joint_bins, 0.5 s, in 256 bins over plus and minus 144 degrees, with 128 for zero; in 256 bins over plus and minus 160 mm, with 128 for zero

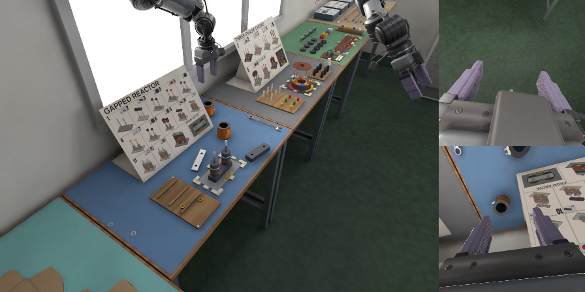R joints -45 64 -85 129 62 -42 -149, -133 -262 234, 0 0 -100, 7 -100 0, 68. L joints 34 15 -68 94 19 -75 51, 563 0 334, 70 0 -71, 0 -100 0, 94. Torso joints 704. Base. Camera 647 -1016 799, -52 54 -66, 73 68 -1

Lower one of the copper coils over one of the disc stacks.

130 116 129 111 121 129 133 193 128 128 128 128 128 128 128 255 128 128 128 128
